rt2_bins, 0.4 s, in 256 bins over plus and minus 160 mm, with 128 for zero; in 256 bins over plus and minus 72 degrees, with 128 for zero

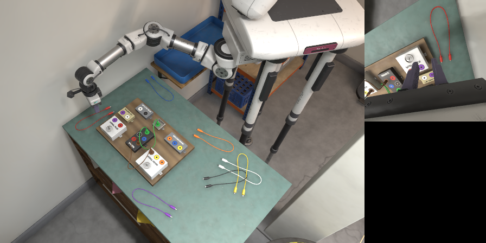R 871 -3 181, 3 1 -100, 33 -94 0, 28. Base. Camera 678 909 1385, -14 -52 -84, -97 23 2

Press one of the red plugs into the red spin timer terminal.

0 95 78 82 119 150 127 209 128 128 128
